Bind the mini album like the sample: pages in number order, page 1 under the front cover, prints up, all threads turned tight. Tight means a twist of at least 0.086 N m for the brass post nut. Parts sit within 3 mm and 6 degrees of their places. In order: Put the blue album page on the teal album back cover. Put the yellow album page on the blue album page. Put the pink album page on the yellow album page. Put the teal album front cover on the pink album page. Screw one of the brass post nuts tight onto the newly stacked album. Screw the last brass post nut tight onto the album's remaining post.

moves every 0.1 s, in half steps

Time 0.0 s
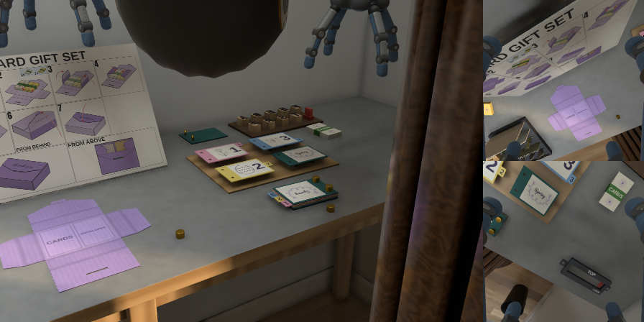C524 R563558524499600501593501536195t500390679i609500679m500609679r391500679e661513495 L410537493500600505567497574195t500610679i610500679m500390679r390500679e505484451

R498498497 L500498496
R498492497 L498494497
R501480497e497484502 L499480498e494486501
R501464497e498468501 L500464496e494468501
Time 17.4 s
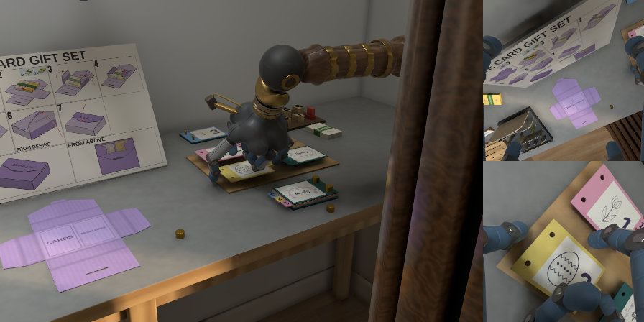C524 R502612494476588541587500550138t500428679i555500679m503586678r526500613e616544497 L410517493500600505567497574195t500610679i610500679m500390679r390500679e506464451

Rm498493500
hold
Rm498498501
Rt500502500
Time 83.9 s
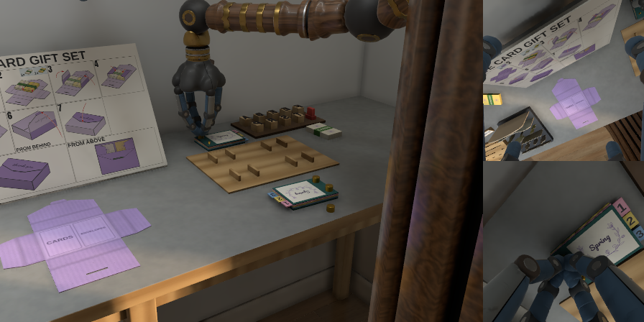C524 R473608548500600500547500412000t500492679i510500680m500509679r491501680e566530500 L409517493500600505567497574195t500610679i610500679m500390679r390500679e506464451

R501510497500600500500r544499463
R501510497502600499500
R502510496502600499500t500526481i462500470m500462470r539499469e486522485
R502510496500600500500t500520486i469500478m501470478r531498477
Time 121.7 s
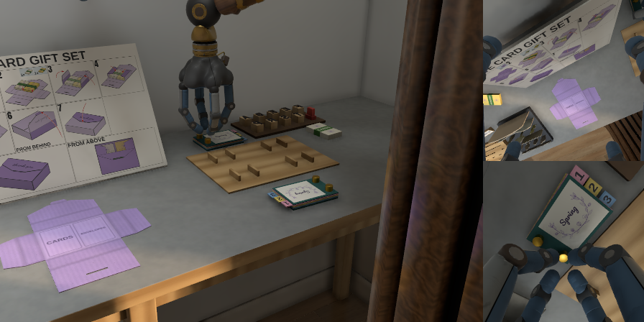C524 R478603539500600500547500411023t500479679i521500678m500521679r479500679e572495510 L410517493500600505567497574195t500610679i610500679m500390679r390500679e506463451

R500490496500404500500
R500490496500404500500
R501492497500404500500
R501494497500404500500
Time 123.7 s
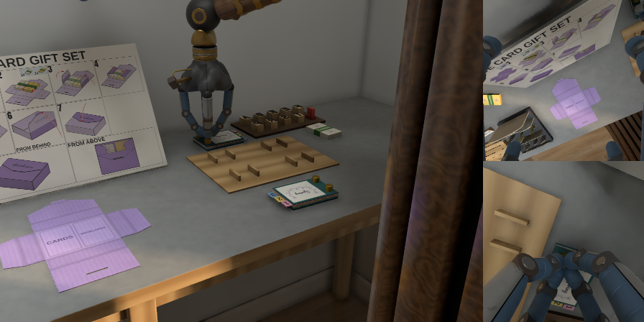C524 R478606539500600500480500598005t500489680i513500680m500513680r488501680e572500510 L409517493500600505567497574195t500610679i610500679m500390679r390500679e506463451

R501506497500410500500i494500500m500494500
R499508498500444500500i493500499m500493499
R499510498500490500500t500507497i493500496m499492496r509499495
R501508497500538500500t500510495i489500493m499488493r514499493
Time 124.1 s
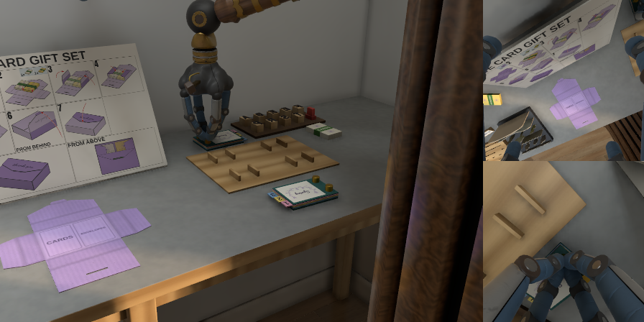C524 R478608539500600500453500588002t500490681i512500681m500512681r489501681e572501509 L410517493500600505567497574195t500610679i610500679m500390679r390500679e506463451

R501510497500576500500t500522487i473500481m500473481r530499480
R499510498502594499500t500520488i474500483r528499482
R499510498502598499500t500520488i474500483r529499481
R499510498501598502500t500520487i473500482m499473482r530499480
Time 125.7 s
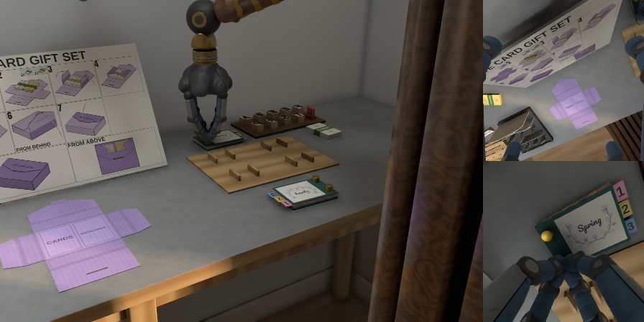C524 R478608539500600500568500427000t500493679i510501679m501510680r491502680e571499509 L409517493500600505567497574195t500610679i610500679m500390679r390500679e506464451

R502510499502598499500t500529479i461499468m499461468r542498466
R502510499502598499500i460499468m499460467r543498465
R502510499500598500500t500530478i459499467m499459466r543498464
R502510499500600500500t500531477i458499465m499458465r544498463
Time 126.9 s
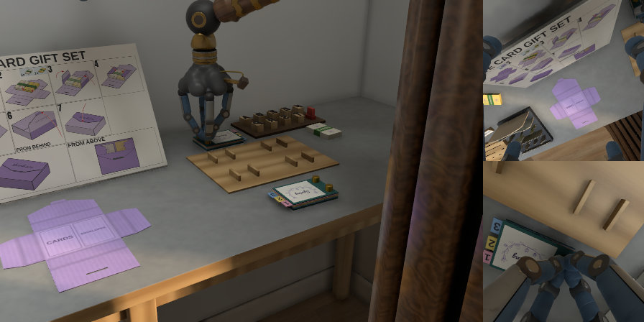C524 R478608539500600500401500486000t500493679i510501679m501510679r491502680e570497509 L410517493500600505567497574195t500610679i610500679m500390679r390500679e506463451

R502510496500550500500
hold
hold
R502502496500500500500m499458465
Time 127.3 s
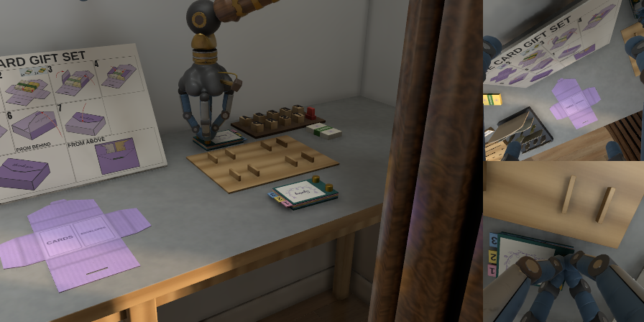C524 R478608539500600500400500500000t500493679i510501679m501510679r491502680e570497509 L410517493500600505567497574195t500610679i610500679m500390679r390500679e506463451

R502494496500490500500t500525482i465499472m499465472r537498470
R501490497502458499500t500508491i485499487m499485487r516498486
R501488497502424499500t500489500i506499498m499506498r494499497
R501490497500408500500t500484502i511500500m499511500r488499499
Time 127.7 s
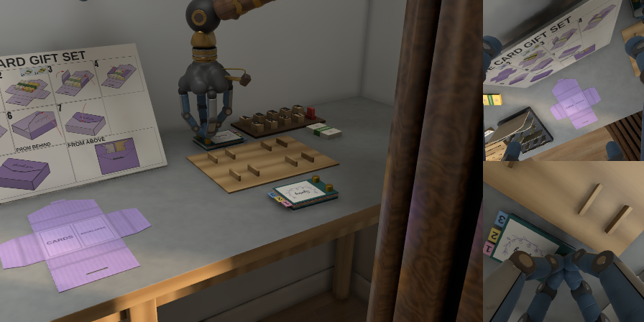C524 R478606539500600500408500460006t500487678i513500677m500512677r488500678e571496509 L409517493500600505567497574195t500610679i610500679m500390679r390500679e506463451

R501492497500404500500t500489501
R501492497500404500500
R500492496500404500500t500500499
R500492496500404500500
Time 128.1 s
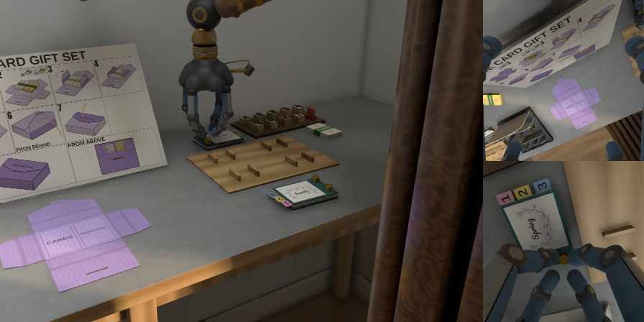C524 R478605539500600500458500409023t500478679i521500679m500521679r479500679e572496510 L409517493500600505567497574195t500610679i610500679m500390679r390500679e506463451

R501492497500404500500
R501492497500404500500
R499492498500404500500
R499492498502404499500
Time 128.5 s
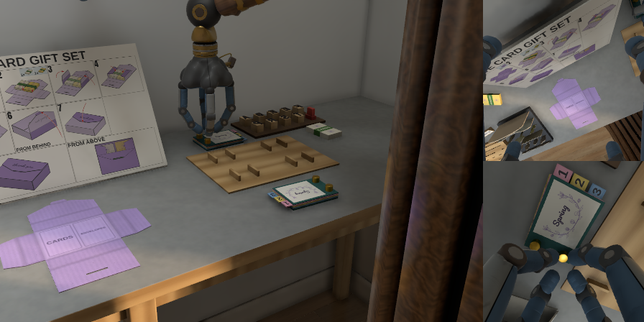C524 R478604539500600500530500404023t500478679i521500679m500521679r479500679e572497510 L410517493500600505567497574195t500610679i610500679m500390679r390500679e506463451

R499490498502404499500
R500490496500404500500
R501490497500404500500
R501492497500404500500
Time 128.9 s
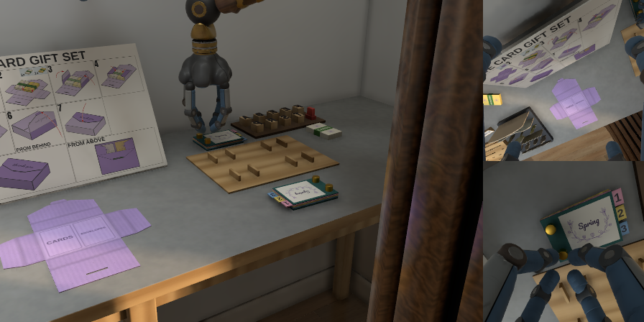C524 R478602539500600500586500449023t500478679i521500679m500521679r479500679e573496510 L409517493500600505567497574195t500610679i610500679m500390679r390500679e506463451

R501492497500404500500
R501494497500404500500
R499494498500404500500
R499496498500404500500
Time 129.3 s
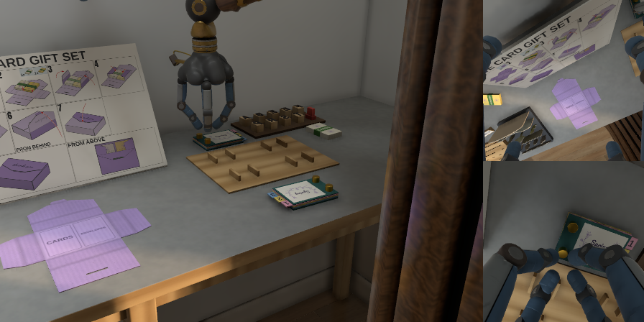C524 R478601539500600500598500520023t500478679i521500679m500521679r479500679e573496510 L409517493500600505567497574195t500610679i610500679m500390679r390500679e506463451

R501496497500416500500
R501496497500454500500
R501498497500486500500
hold
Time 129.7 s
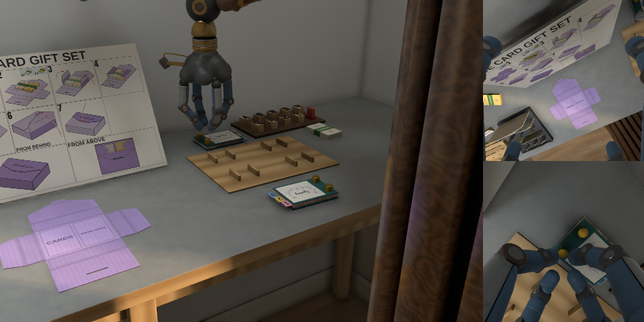C524 R478601539500600500588500548023t500478679i521500679m500521679r479500679e573497510 L409517493500600505567497574195t500610679i610500679m500390679r390500679e506463451

R499498498
R499500498500490500500t500504500i496500500m500496500r503500500
R499506498500454500500t500505500i495500500m500495500r504500500
R499510498500420500500t500505500m500495500r505500500
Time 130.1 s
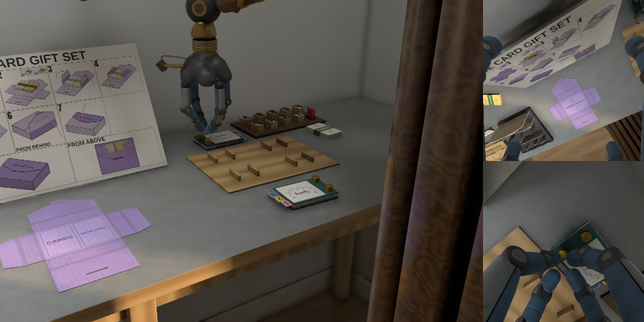C524 R478602539500600500574500567016t500482679i518500679m500518679r481500679e573497510 L409517493500600505567497574195t500610679i610500679m500390679r390500679e506463451

R499512498500408500500t500505500i495500500m500494500r505500500
R500512496500406500500t500505500i495500500m500494500r505500500
R500512496500406500500t500505500i495500500m500494500r505500500
R501512497500406500500t500506500i494500500m500494500r505500500
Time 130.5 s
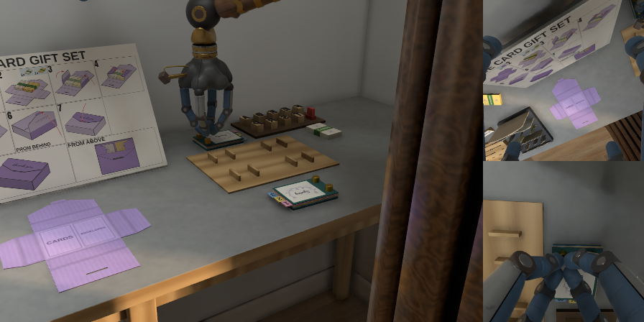C524 R478605539500600500512500599005t500488679i513500680m500512680r486500679e573500510 L409517493500600505567497574195t500610679i610500679m500390679r390500679e506463451

R501510497500406500500t500506500i494500500m500493500r506500500
R499508498500406500500t500506499i493500499m500494499r507500499
R498508497500414500500t500504498i495500498m500494497r505500498
R500508496500452500500t500507496i490500495m500490494r509500495
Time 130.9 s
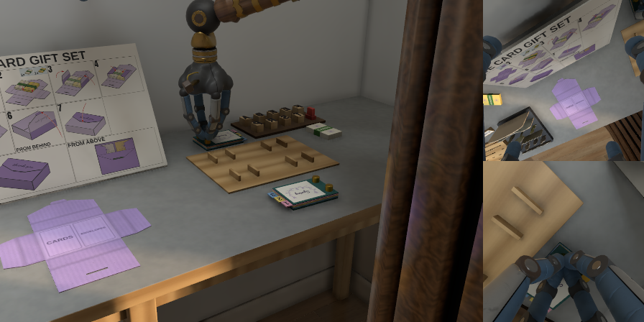C524 R478608539500600500449500586002t500490681i512500681m500511681r488500681e572502509 L409517493500600505567497574195t500610679i610500679m500390679r390500679e506463451

R501510497502498499500m500490495
R501508497502546499500t500512494i484499491m500483491r515500492
R501508497500582500500t500523486i468500478m500468478r531500479
R501510497500596500500t500532477i456500464m500455463r543500465
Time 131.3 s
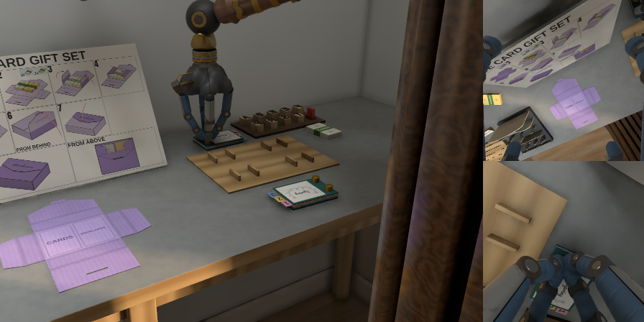C524 R478608539500600500486500599000t500492680i511501680m500509681r489501680e572502509 L410517493500600505567497574195t500610679i610500679m500390679r390500679e506463451

R501510497500598500500t500532476i455499462m500455461r544500463
R501510497500598500500t500531477
R501510497500600500500i456499463m500453463r543499464
R501510497502600499500
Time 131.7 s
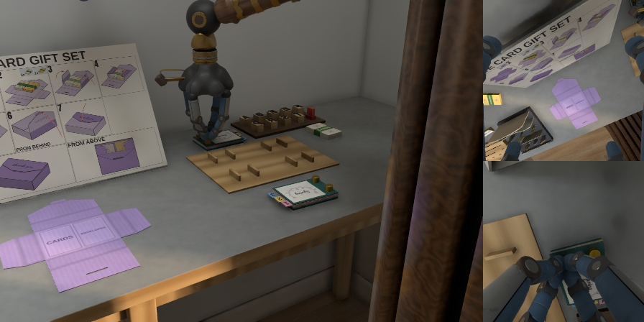C524 R478608539500600500556500583000t500492679i510501680m500508681r490500680e572502509 L410517493500600505567497574195t500610679i610500679m500390679r390500679e506463451

R501510497502598499500
R500510496501598502500
R500510496501598502500
R499512498500598500500
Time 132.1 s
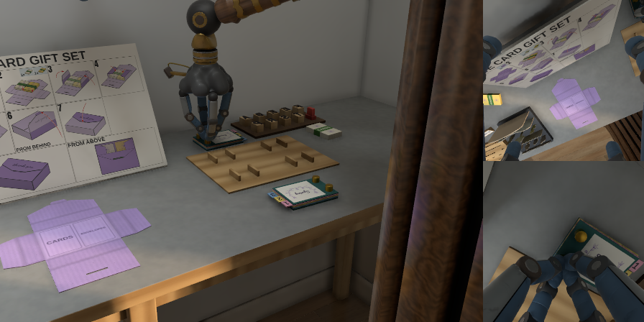C524 R478608539500600500597500524000t500492679i510500680m500508681r489500680e572501509 L410517493500600505567497574195t500610679i610500679m500390679r390500679e506463451

R499512498500598500500
R499512498500598500500
R499512498501598502500
R499512498501598502500
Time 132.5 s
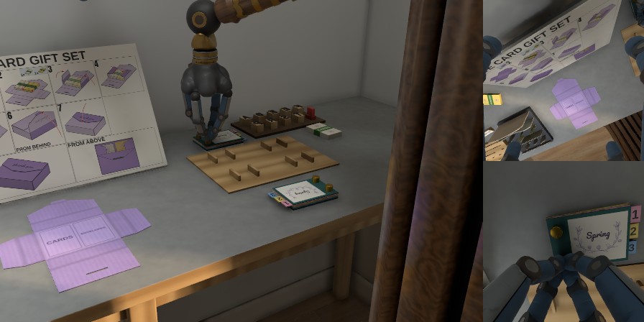C524 R478608539500600500588500453000t500492679i510500680m500508681r489500680e571501509 L410517493500600505567497574195t500610679i610500679m500390679r390500679e506463451

R499512498501598502500e496518498
R497512499500598500500
R497512499502598499500
R499512498502600499500
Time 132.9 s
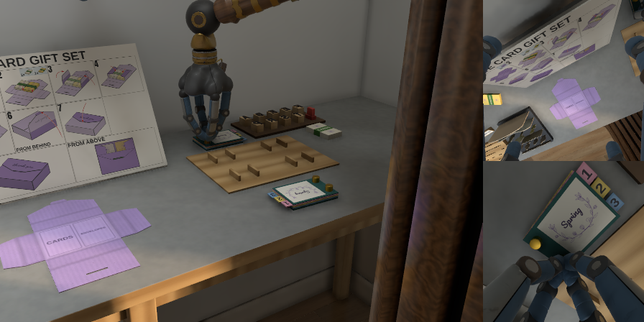C524 R478608539501600500535500406000t500492679i510500680m500508681r490500680e571501509 L410517493500600505567497574195t500610679i610500679m500390679r390500679e506464451

R500512500503600501500
R500512500501598502500
R500512500500598500500
R500512500502598499500
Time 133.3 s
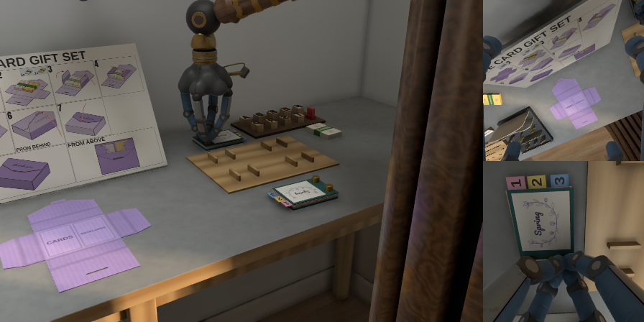C524 R478608539500600500463500407000t500492679i510500680m500508681r490500680e571501509 L410517493500600505567497574195t500610679i610500679m500390679r390500679e506464451

R502512499502598499500
R503512501500598500500
R503512501500598500500
R503512501502598499500
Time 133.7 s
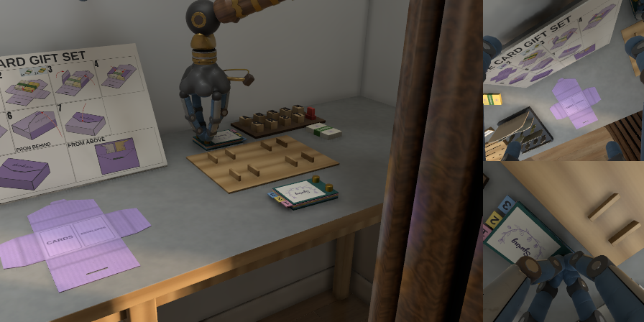C524 R477608539500600500411500455000t500492679i510500680m500508681r490500680e571500509 L409517493500600505567497574195t500610679i610500679m500390679r390500679e506464451

R504512500502598499500
R504512500500580500500
R504512500499542498500
R504512500501514497500
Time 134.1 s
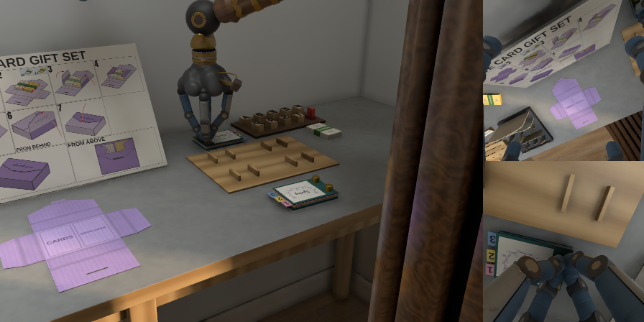C524 R477608539500600500400500499000t500492680i510500680m500508681r490500680e570499509 L409517493500600505567497574195t500610679i610500679m500390679r390500679e506464451

hold
hold
R506504499500498500500t500528479i459500466m500458466r540500467
R506494499500490500500t500514489i476500481m500476481r523500482
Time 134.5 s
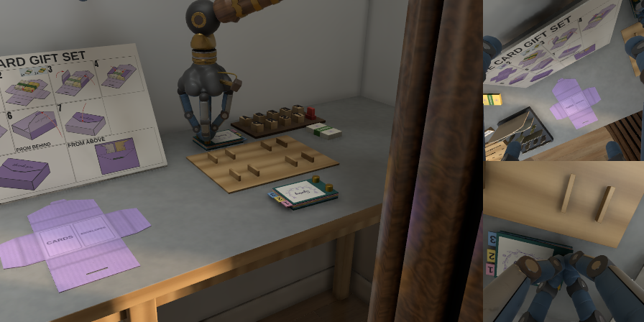C524 R478608539500600500400500498000t500492679i510500680m500508681r489500680e571499509 L409517493500600505567497574195t500610679i610500679m500390679r390500679e506464451

R503492498500458500500t500494498i500500495m500502494r500500495
R501490497502424499500t500485502i511500499m500514499r490500499
R502490496502408499500t500489501m500512500
R501490497500404500500
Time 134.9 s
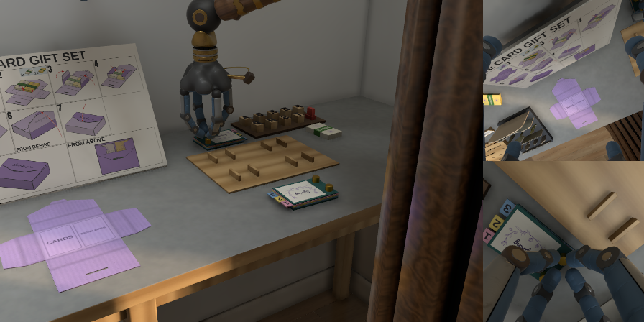C524 R478606540500600500417500444020t500479680i519500678m500519679r481499678e572498510 L410517493500600505567497574195t500610679i610500679m500390679r390500679e506463451

R500490496500404500500t500499499
R498492497500404500500
R499492498502404499500m500501500
R501492497502404499500
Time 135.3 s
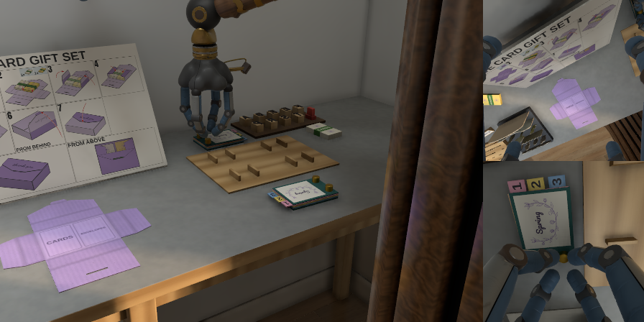C524 R478605540500600500476500403022t500479679i521500679m500521679r479499679e572498510 L409517494500600505567497574195t500610679i610500679m500390679r390500679e506463451

R500492496500404500500
R501492497500404500500
R501492497500404500500
R501490497500404500500
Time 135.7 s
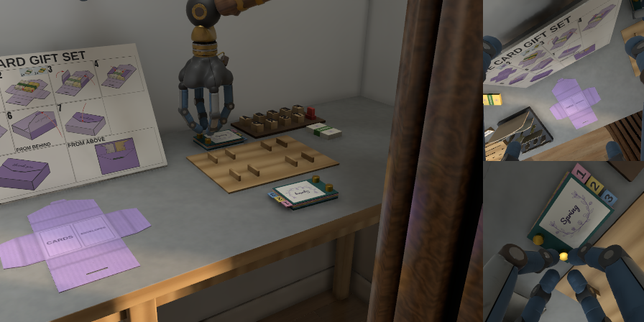C524 R478603539500600500547500412023t500479679i521500679m500521679r479499679e573498510 L409517493500600505567497574195t500610679i610500679m500390679r390500679e506463451

R501490497500404500500
R499490498500404500500
R499490498500404500500
R501492497500404500500
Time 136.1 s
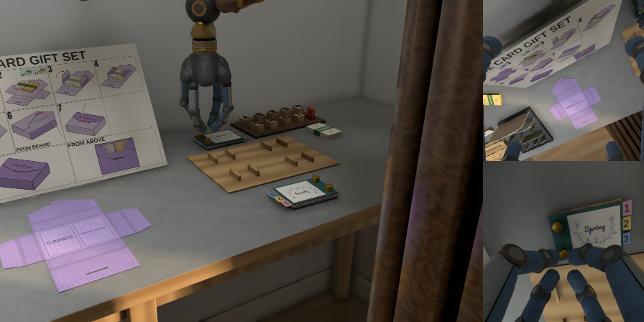C524 R478602539500600500594500466023t500479679i521500679m500521679r479499679e573497510 L409517493500600505567497574195t500610679i610500679m500390679r390500679e506463451

R501494497502404499500
R501496497500404500500
R501496497500404500500
R501496497500416500500
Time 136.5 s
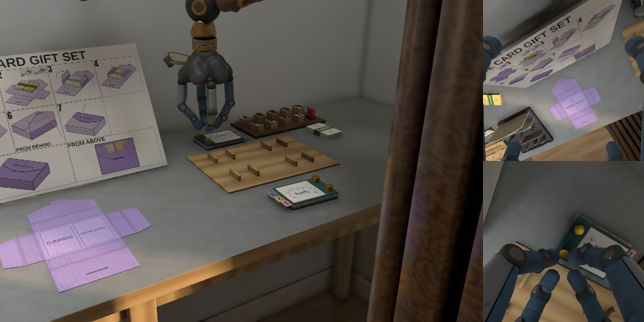C524 R478601539500600500593500537023t500479679i521500679m500521679r479499679e573497510 L409517493500600505567497574195t500610679i610500679m500390679r390500679e506463451

R499496498500454500500
R499498498500486500500
hold
hold
